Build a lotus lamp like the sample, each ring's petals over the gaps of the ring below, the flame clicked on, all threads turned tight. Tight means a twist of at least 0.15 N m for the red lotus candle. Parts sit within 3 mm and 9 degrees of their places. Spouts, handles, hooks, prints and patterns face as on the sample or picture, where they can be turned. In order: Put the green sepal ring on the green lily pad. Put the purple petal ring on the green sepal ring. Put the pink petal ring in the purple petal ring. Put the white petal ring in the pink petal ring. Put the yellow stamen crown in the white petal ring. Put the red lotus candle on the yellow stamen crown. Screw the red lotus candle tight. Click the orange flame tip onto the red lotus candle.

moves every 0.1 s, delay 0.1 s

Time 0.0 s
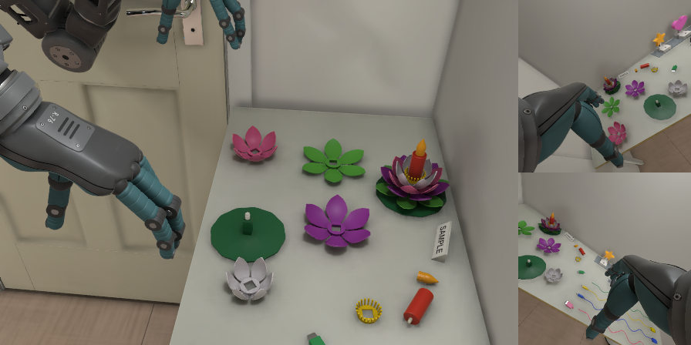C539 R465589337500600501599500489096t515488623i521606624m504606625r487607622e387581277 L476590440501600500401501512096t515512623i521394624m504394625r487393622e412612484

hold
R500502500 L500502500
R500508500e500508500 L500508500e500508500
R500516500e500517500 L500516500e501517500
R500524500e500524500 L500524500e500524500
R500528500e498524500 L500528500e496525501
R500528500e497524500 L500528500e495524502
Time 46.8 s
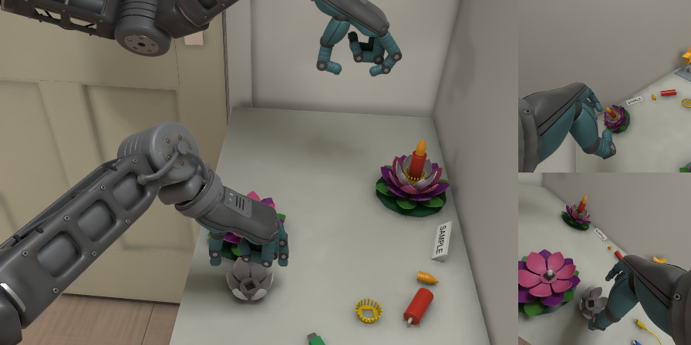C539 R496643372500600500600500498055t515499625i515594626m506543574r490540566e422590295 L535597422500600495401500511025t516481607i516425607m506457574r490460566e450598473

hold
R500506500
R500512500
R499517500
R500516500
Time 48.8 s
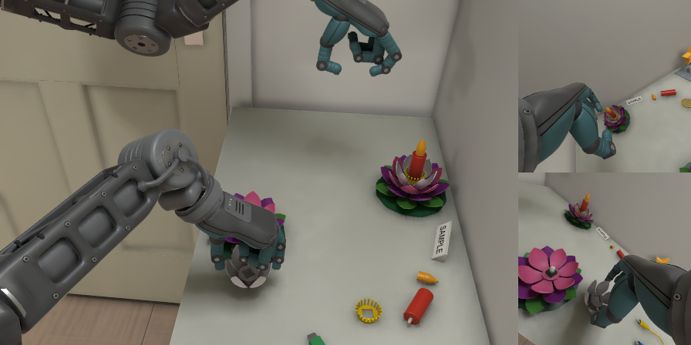C539 R496642373500600500600500503044t515506625i515585625m506544567r490541559e422589295 L535597422500600495401500511025t516481607i516425607m506457574r490460566e450598473

R499472525500479500500
R499482532500471500500
R498492536500467500500
R499496538500465500500
R499498535500467500500e511496515
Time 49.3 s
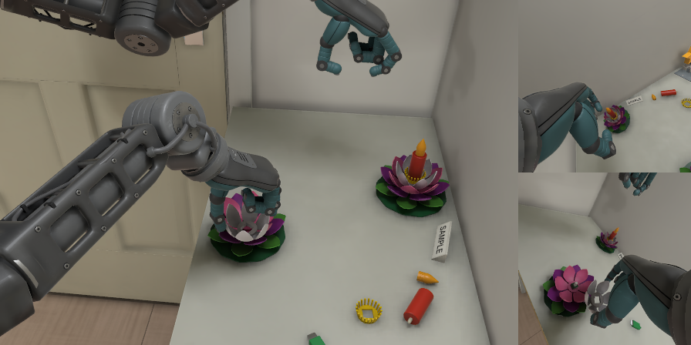C539 R496634389500600499587500549044t515506625i515585625m506544566r490541559e426586299 L535597422500600495401500511025t516481607i516425607m506457574r490460566e450598473

R499500531500471500500e511497516
R499503523500478500500e508500513
R499507515500485500500e505503510
R499508508501492500500
R500508503
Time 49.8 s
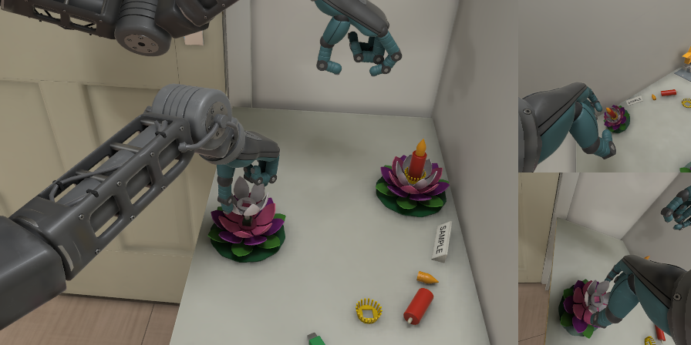C539 R495635399500600500566500575044t515506625i515585625m506544566r490541559e430586305 L535597422500600495401500511025t516481607i516425607m506457574r490460566e450598473

R500506500
R500504500
R500502500t502506500m500501500
hold
hold
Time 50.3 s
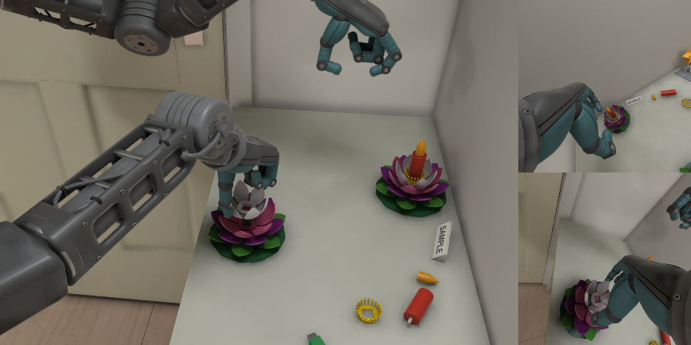C539 R495637399500600500565500576044t516506625i515585625m506544566r490541559e430587305 L535597422500600495401500511025t516481607i516425607m506457574r490460566e450598473

R500504501499500500500
R501507501499501500500t499505500
R501510502
R501509501
R500510500
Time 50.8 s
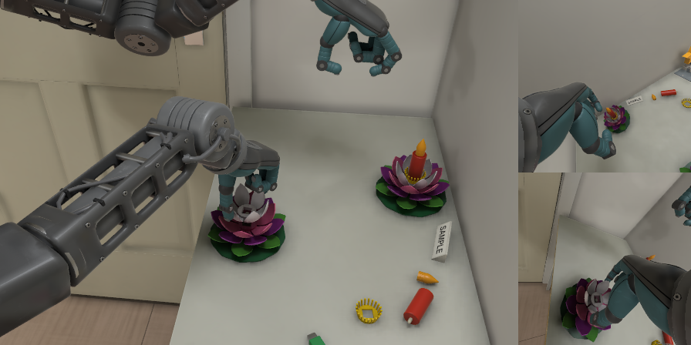C539 R495640400500600499566500575044t516506624i515585625m506544566r490541559e430589306 L535597422500600495401500511025t516481607i516425607m506457574r490460566e450598473

R500510499t500504500i500496500
R500509499t500501500i500499500
R500507500t500499500i500501500
R500502500t500497500i500503500
R500498500t500496500i500504500
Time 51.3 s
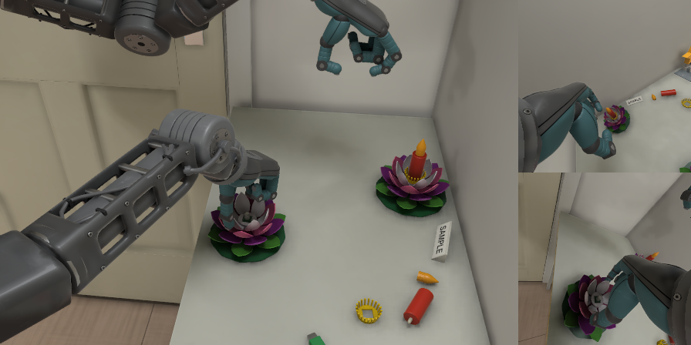C539 R495644400500600499566500575047t516504624i515587625m506544566r490541559e429590306 L535597422500600495401500511025t516481607i516425607m506457574r490460566e450598473

Rt500497500i500503500
Rt500499500i500503500m500499503r500499502
Rt500501500m500499505r500499504
Rm500500506r500499505
Rr500500504
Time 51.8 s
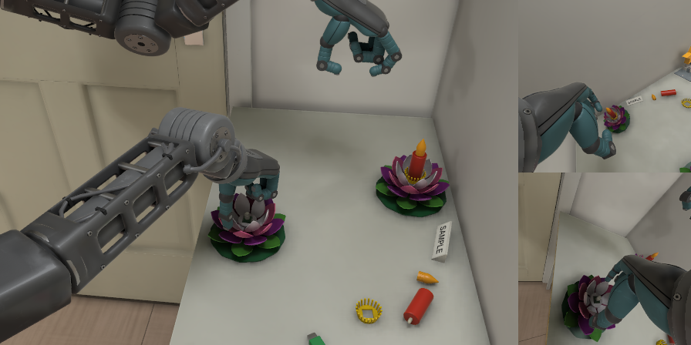C539 R495643400500600499566500575050t515502624i515591625m506543571r490540563e429590306 L535597422500600495401500511025t516481607i516425607m506457574r490460566e450598473

R500497500m500500503
R500491500
R501483499r500500501
R503477497500501500500
R512479489500502500500t500512500i500488500
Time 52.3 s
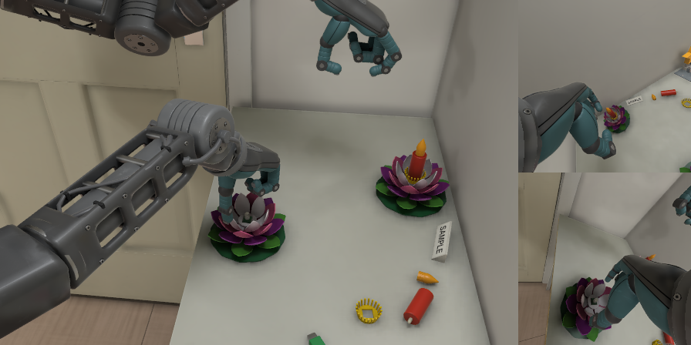C539 R496638399500600499566500575050t515502624i515591625m506543574r490540566e430588306 L535597422500600495401500511025t516481607i516425607m506457574r490460566e450598473

R524488477500504500500e501489496
R535498467500506500500t500511500i500489500e500495497
R539503463500507500500t500503500i500497500r500500499e500498499
R539505462500507500500t500501500i500498500r500499500
R540506462500506500500t500501500i500496500r500500499
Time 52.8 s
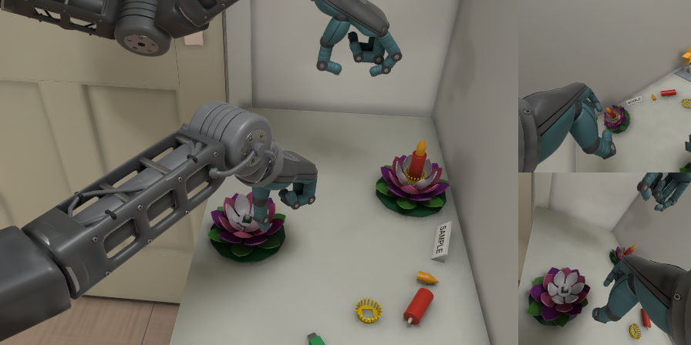C539 R512636384500600499573500568031t516515625i515578626m506543574r490540566e430585305 L535597422500600495401500511025t516481607i516425607m506457574r490460566e450598473

R540506462500506500500t500504499i501493499m500500497r500501498
R540506462500507500500t500501500i500501500m500500501r500500501
R539506463500507500500m500500501
R538507464500507500500
R534506468500506499500
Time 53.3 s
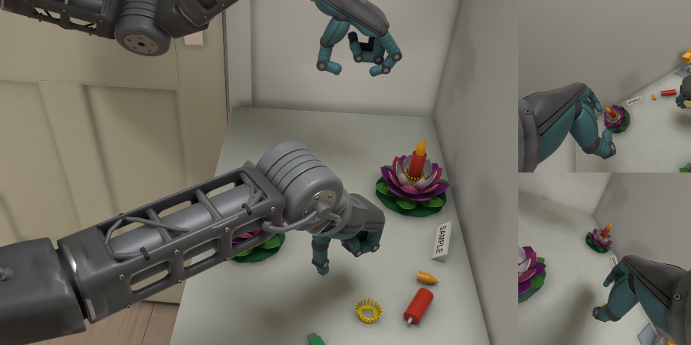C539 R532639366499600500580501559030t515516624i515578626m506543574r490540566e433586311 L535597422500600495401500511025t516481607i516425607m506457574r490460566e450598473

R528506474500505499500
R519507482
R511509490500502500500
R505509495
R502507498
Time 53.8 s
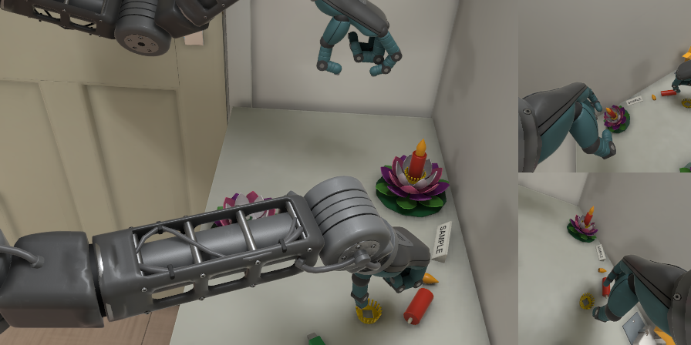C539 R541642357499600500583500555030t515516624i515578626m506543574r490540566e436587319 L535597422500600495401500511025t516481607i516425607m506457574r490460566e450598473

R501505500
R500503500
hold
hold
R500500500
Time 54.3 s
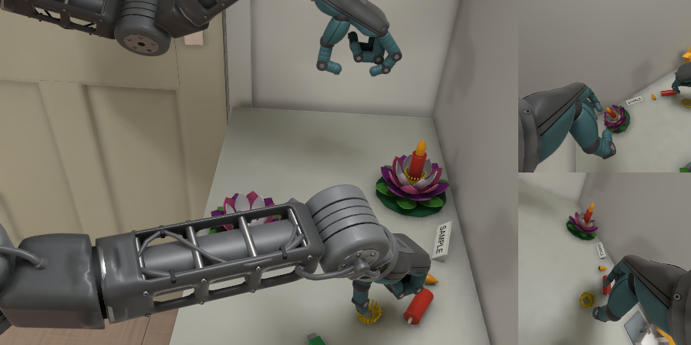C539 R541644357500600500583500555030t515516624i515578626m506543574r490540566e436588319 L535597422500600495401500511025t516481607i516425607m506457574r490460566e450598473

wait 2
R499505502500502500500
R498510503500504499500
R497517504500505499500
R496519505500504500500e498505498
R497518504500503500500
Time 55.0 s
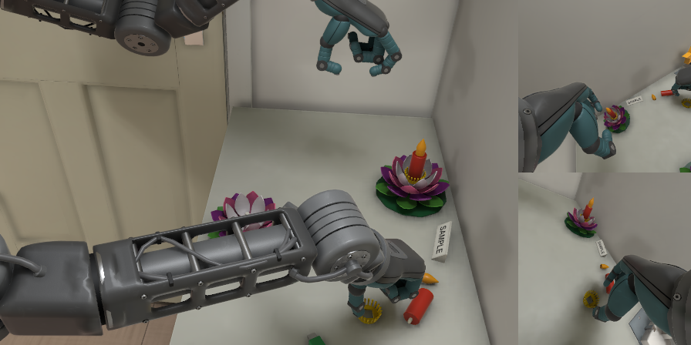C539 R540650359500600500586500550030t515516624i515578626m506543574r490540566e435590318 L535597422500600495401500511025t516481607i516425607m506457574r490460566e450598473

R498513504
R499509502
R499506502t500506500i500495500
R500504501
Ri500495500
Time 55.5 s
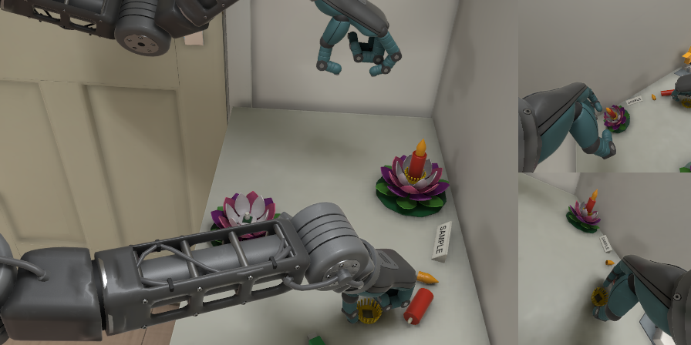C539 R539654360501600500587500549024t516520625i515574626m506543574r490540566e434592319 L535597422500600495401500511025t516481607i516425607m506457574r490460566e450598473

Rt500504500i500494500
R499500500t500504500i500494500
Rt499500500i500499500
Rt500504499i500496499m500500499r500500498
Rm500500497r500500497
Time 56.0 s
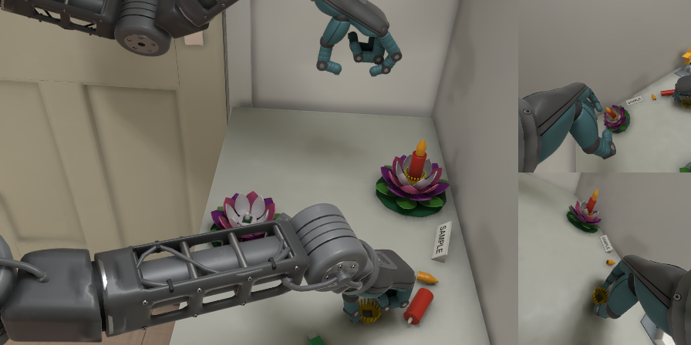C539 R539654360501600500587499549021t515522625i515571626m506543574r490540566e434592318 L535597422500600495401500511025t516481607i516425607m506457574r490460566e450598473

R500497500t500506499i500494499r500500497
R500490500m500500497r500500497
R497481504m500500497r500501498
R490473509500501500500r500501498
R479473519500503501500
